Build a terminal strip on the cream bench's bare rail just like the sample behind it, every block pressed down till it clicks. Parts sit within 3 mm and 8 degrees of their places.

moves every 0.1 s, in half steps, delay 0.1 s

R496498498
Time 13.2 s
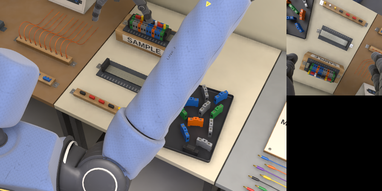C553 R479760527499600500401499516152t500408677i515590678m485590678e551655442

B499501496
B498505487
R498496497 B497510474
B495515461
B493520449
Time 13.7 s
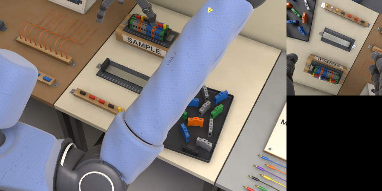C553 R485760523499600500402499521152t500408677i515590678m485590678e551654437

B492523440
B492527430
B491529424
B490531421
B490530421
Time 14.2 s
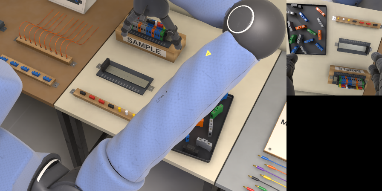C553 R506760499499600500410499544152t500408677i515590678m485590678e550655402

B490530421
B491529426
B492527432
B492523440
B493519450
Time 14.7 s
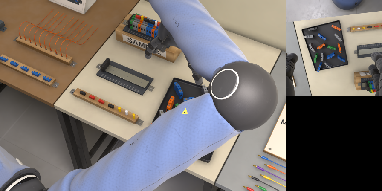C553 R522760469499600501425499566152t500408677i515590678m485590678e539655363

B495514462
B497509476
B499504490
hold
hold
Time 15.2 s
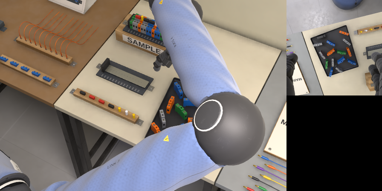C553 R526760457500600501431499573152t500408677i515590678m485590678e531655346

hold
hold
hold
hold
hold
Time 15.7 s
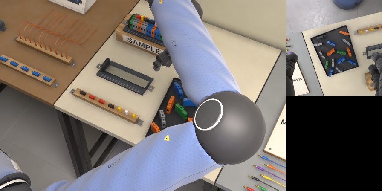C553 R525760457500600501431499573152t500408677i515590678m485590678e531655346

hold
hold
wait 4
R498502508500498500500t500508500i500492500m500492500
R500512519500492500500t500512500i500488500m500488500
R504538543500482500500t500511500i500489500m500489500
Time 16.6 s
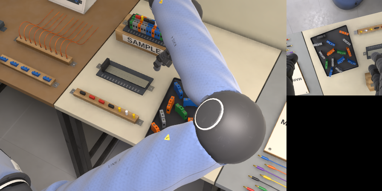C553 R526760457500600501431499572152t500410677i515588679m485588679e531655347

R506562565499474498500t500509499i500490499m500490499
R507582577499470498500t500507500i500489500m500489500e512530590
R506586572501472497500t500506500i500489500m500489500e513534582
R504588550502480499500t500506500i500488500m500488500e521542562
R501588528502488499500t500507500i500489500m500489500e527548542
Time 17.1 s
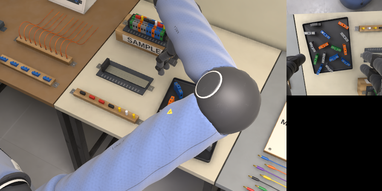C553 R528777473500600499417500556120t500426677i515568678m485568678e533660366

R499592510t500507500i500489500m500489500e531552530
R498596501502498499500t500508500i500488500m500488500e533554522
R497594499t500509500i500488500m500488500e532554520
R497590499t500509500i500488494m500488494e534558519
R497584499t500509500i500488488m500488488e543576515
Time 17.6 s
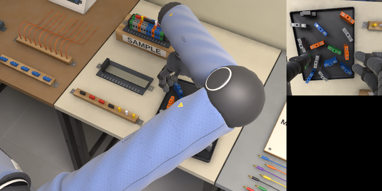C553 R528802476500600499414500551090t500438677i515550678m485550678e540672375

R497576499t500509499i500488483m500488483e544578510
R497554499t500509498i500490488m500490488e529556508
R497526499t500511491i500490494m500490494
R496506500t500512486i500490498m500490498
Rt500513485i500494500m500494500
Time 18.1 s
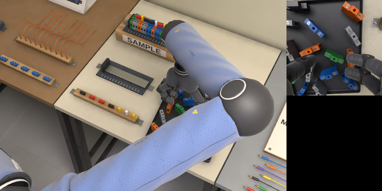C553 R528819476500600500414500552055t500454674i515531661m485531661e547686378

Rt500511491i500495500m500495500
Rt500508496i500495500m500495500
Rt500506499i500496500m500496500
Rt500505500
R497494499t500506500
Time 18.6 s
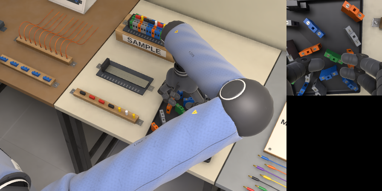C553 R528819477500600500414500552029t500470659i515522660m485522660e547686378

R494494499t500503499i500499499m500499499
Rt500504499i500497499m500497499
Rt500500499i500499500m500499500
Rt500502499i500499499m500499499
Rt500501501i500502501m500502501
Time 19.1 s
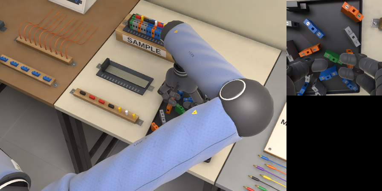C553 R528818476500600500414500552021t500476658i515519660m485519660e547686378

R497502499
R497514499
R497524499
R497532499
R497530499
R497524499
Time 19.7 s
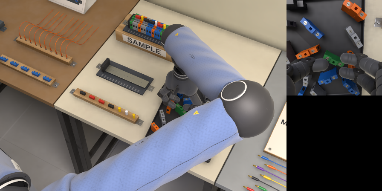C553 R528822476500600500414500552021t500477659i515521660m485521660e548689379

R497514499
R497508499
R497504499
hold
hold
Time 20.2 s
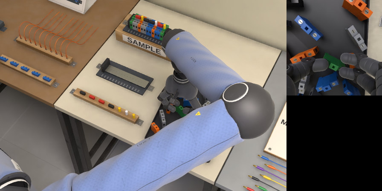C553 R528828476500600500414500552021t500477659i515521660m485521660e549692380

Rt500506500i500495500m500495500
hold
Ri500494500m500495500
Rt500503500i500494500m500495500
Rt500498500i500494500m500501500
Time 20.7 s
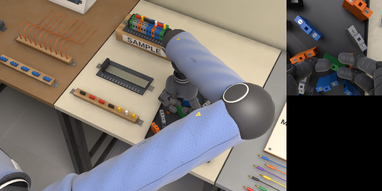C553 R528828476500600500414500552012t500482659i515516661m485517660e549692380

Ri500494500
Ri500494499m500501499
Rt500503499i500499499m500498500
Rt500505498i500499498m500496499
Rt500507497i500498498m500494499
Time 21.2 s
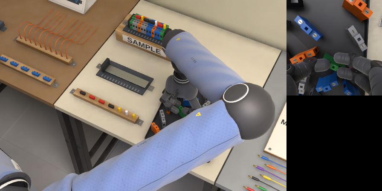C553 R528828476500600500414500552009t500481659i515508660m485516659e549692380

Rt500507497m500494498
Ri500498499
R497496499i500498499m500493497
R497492499
R498486501t500507496m500492497e496492500
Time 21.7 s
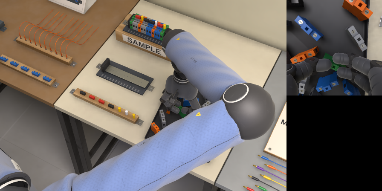C553 R528828476500600500414500552006t500483659i515506658m485517660e549692380

R498480501
R496462500
R496436500500498500500
R490420506500492500500t500506497i500499500m500490496e482458488
R481424515500486500500e477456501
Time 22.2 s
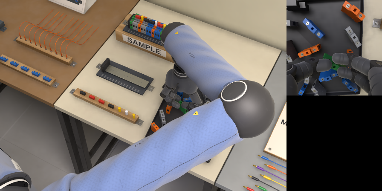C553 R528818476500600500414500551005t500484659i515505658m485517661e547687378

R470442524499476498500
R464466533498468501500
R457486537498464501500
R456496538500462500500
R453498538500462500500e475490547
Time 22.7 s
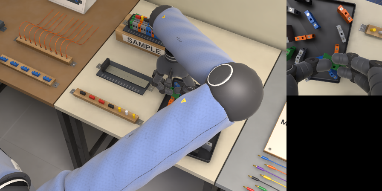C553 R520808484500600500404500527004t500484659i515504657m485517662e541679383

R454496536500462500500
R454496536500462500500
R456498538501460502500
R456498538501462502500
R456498538500462500500e470492546
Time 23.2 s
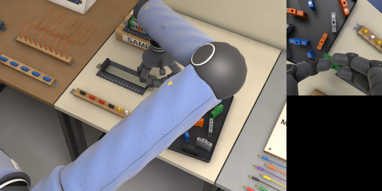C553 R509808493500600500400500492004t500484659i515504657m485517662e534676394

R454498536500462500500e465490546
R454496536500462500500
R454496536501462502500m500490494
R457496537501462502500
R457498537501462502500
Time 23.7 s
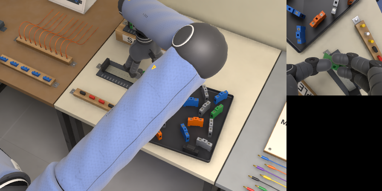C553 R497808503499600499409499459005t500484659i515504657m485517661e526673406

R454498539500462500500
R454498536500462500500e462492544
R454496536500462500500
R457496537501462502500
R454498536501462502500
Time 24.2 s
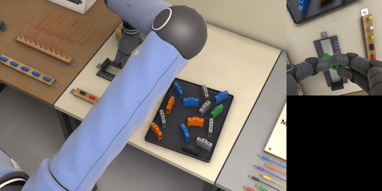C553 R486808513499600499428499430005t500483659i515504657m485516661e516671416

R454498536501462502500
R456498538502462499500
R456498538500462500500e454496539
R454500536501462502500e452496540
R454510536501462502500e458506541
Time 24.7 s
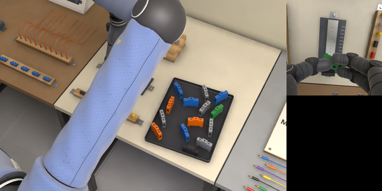C553 R475808523499600498457498410005t500483659i515504657m485516661e505670426

R456528535501462502500
R460546533501464502500
R466560529500470500500
R475552521502480499500
R485534510502490499500
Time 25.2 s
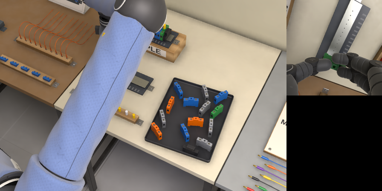C553 R466817530499600498485498401005t500483660i515504657m485516661e496674438

R494514502503496501500
R497504499
hold
hold
R492498503496504498500
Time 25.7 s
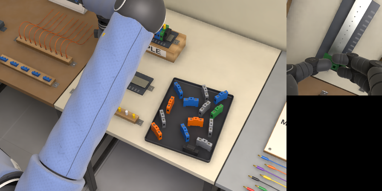C553 R464822532498600499490499401005t500483660i515504657m485516661e495677440

R489500505495508496500e491520520
R487504506e502528518
R495508503e512528511
R496510500e509524511
R496510500e504518509
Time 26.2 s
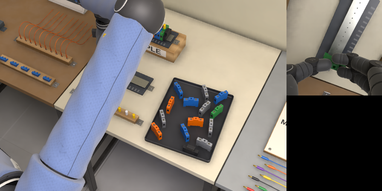C553 R463824533500600497486497401005t500483660i515504657m485516661e495681443

R497510502
R496512500
R496514500
R496514500t500505497m500489493
R496516500
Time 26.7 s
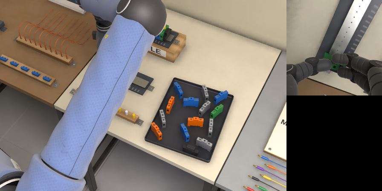C553 R463826533500600497486497401004t500484659i515504657m485517661e496683444

R496518500
hold
Rt500507497m500491498
R492506498
R492496498
R492490498
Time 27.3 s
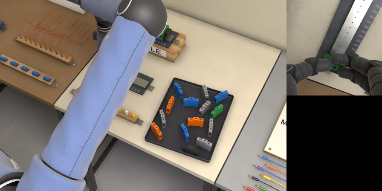C553 R463827533500600497486497401005t500484658i515504657m485517660e496684444

R492488498
R492488498
hold
R493490500t500509495i500499500m500491496
hold
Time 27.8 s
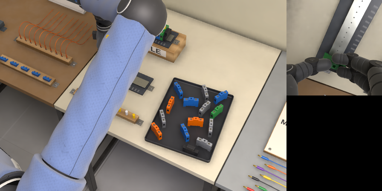C553 R463826533500600497486497401004t500483660i515504657m485516662e496683444

R493490500t500507496m500494497
R493482500t500502498m500498498
R495474496t500499499i500502500m500501499
R505472485500494500500t500497499i500503500m500503499
R523480469500488500500t500493500i500513501m500508500
R543490449501482502500i500515502m500506500e535478458
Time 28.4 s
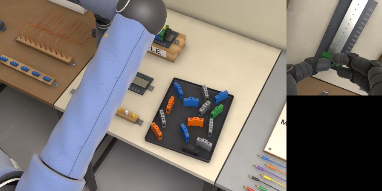C553 R464822531501600497488497401008t500481660i515506657m485517661e496680442

R558496432501478502500t500497499m500503499e548474445
R568498418501474502500e553472435
R566496415501472502500i500503501
R567498412501472502500
R565498416500474500500e572502427
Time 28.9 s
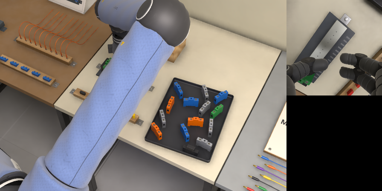C553 R480821512500600499510499401021t500477659i515520660m485522660e508673427

R566498417498472501500e577512424
R567500416498472501500e584526420
R566498417500472500500e575520416
R565498416500472500500e576530411
R563496417500474500500e569528411
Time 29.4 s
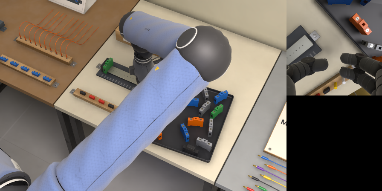C553 R496821492499600500532500405022t500477659i515521660m485522660e528674404

R562498419500474500500m500499500e569538408
R554498432499478498500e553530423
R542502447499482498500e533518443
R524502470499490498500
R509504487
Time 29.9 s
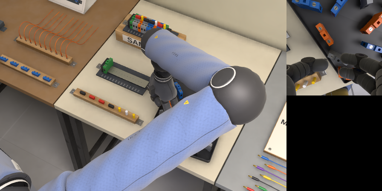C553 R512822473499600501552501415021t500477659i515521660m485521660e542681382

R501504497
hold
R497498499
R497496499500498500500
hold
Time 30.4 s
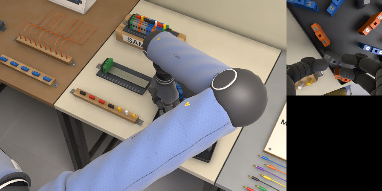C553 R513823472500600500553500415021t500477659i515521660m485521660e543681381

hold
R496504500
R496512500
R496516500
R497516502e517530504
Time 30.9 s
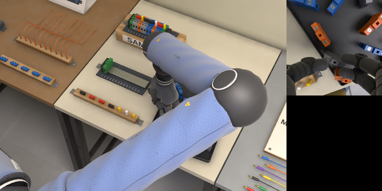C553 R513824472500600500554500416021t500477659i515521660m485521660e543682381

R497514499e520538501
R497512499e521538499
Re512524500
R496502500
hold
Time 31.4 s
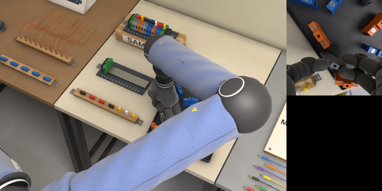C553 R513828472499600500554500416021t500477659i515521660m485521660e547688382

hold
hold
Rt500504500i500496500m500496500
Rt500505500i500495500m500495500
Rt500505500i500495500m500495500
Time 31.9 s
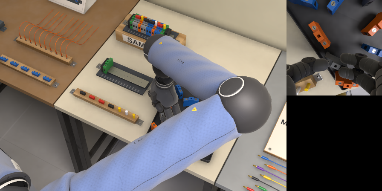C553 R513828472500600500554500416017t500479659i515519660m485519660e547688382

Rt500504500i500495500m500501500
Rt500503500i500495500m500502500
Rt500498500i500495500
Ri500495500
Ri500495500
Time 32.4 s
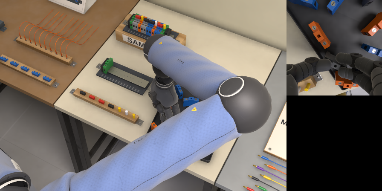C553 R513828472500600500554500416009t500483659i515512660m485518660e547688382

Rt500502499i500500499m500499499
Rt500505498i500499498m500497498
Rt500507497i500498498m500495498
Rt500506498
Ri500498499m500495498
R497494499m500494498
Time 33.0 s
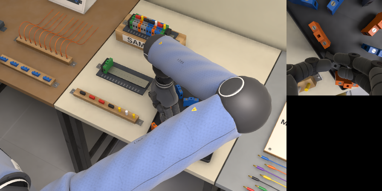C553 R513828472500600500554500416006t500484658i515507658m485518660e547688382

R497488499i500498499
R497480499t500505497i500498500m500493497
R497472499m500492497
R497454502500502500500
R491438508499504498500
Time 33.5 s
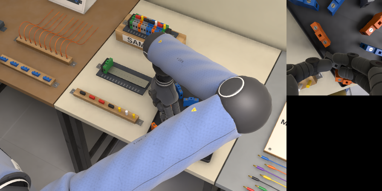C553 R513824472500600500554501416004t500485658i515505658m485519661e546687380

R477442527499508498500
R461464547498514501500
R446486568498522501500e472500571
R435494584500528500500
R427496590499528498500t500505498m500491496
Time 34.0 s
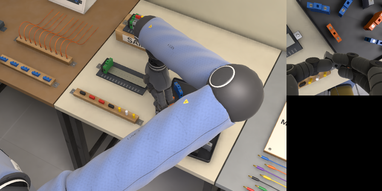C553 R506814481499600500545500411004t500485658i515505658m485519661e541682387

R428496587500528500500
R429498589500530500500e459518591
R429498589500530500500e454518591
R427496590500528500500e450520589
R427498590502528499500e450524585
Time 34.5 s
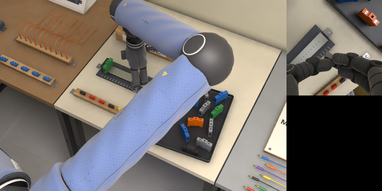C553 R490814502499600499522499402004t500485659i515505658m485518661e529685412

R429504589502528499500e446530587
R431510585500528500500e446534582
R441528574500524500500
R451542560502520499500
R469538537502512499500
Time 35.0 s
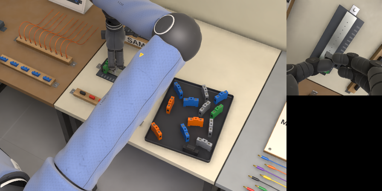C553 R471817526499600497495497400004t500485659i515505658m485518661e515692434

R484524515
R495508503
R497502499
hold
hold
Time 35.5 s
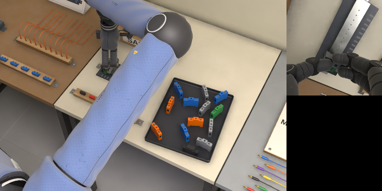C553 R466823531499600498490498401004t500485659i515505658m485518661e512697440

R497498499502502499500
hold
R494500502500500500500
R490502506496498500500
R487506509
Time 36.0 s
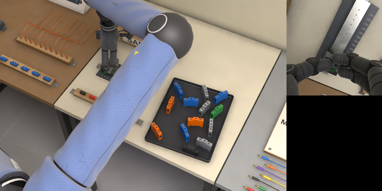C553 R466823531499600499489499401004t500485659i515505658m485518661e512698440

R489508505
R494510502500498500500
R497510499t500504498i500498500m500497499
R497512499t500503499m500498500
R497512499t500503499
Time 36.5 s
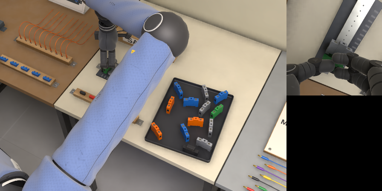C553 R464826532499600497491497401000t500490656i515505658m485510657e510699442

R497514499i500498499
R497518499
R497520499
Ri500498500
R497514499
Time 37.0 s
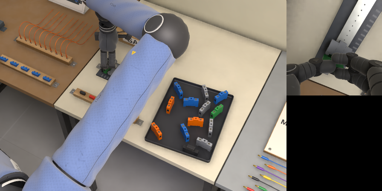C553 R464827533498600497491497400000t500492654i515504658m485511656e511700443

R497508499
R497500499
R497494499
R497494499
R497494499t500502500m500498500
Rm500498500
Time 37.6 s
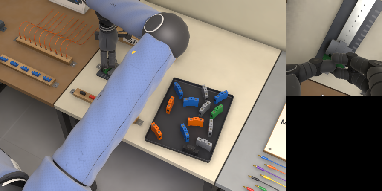C553 R465826533498600497491497400000t500492656i515504659m485509658e510700442

hold
Rt500503499
R497492499t500500501i500501501m500502502
R497482499t500487507i500515506m500514507
R497476499501502502500t500478510i500524509m500527510
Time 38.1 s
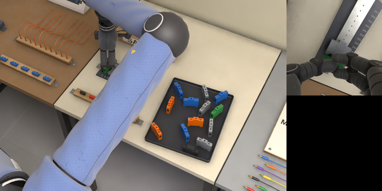C553 R464825533499600497491497400000t500492657i515505660m485509659e510699442

R501478497502504503500t500471509i500533508m500529509
R504486495505510508500t500478504
R509494492508516516500
R514500489512522523500m500503500
R517500489513524527500e590550433
